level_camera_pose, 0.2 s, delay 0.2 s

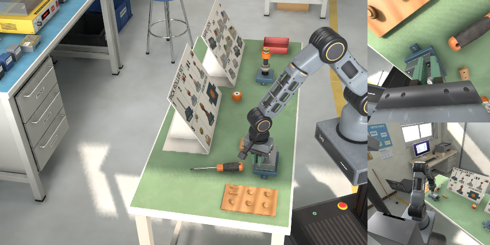R 209 1256 1367, 1 100 1, -86 0 50, 12. Base. Camera 2142, -3 61 79, 100 5 0
R552814592501600501414500550012 B500500500

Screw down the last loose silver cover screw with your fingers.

R553814592501600500407501463012
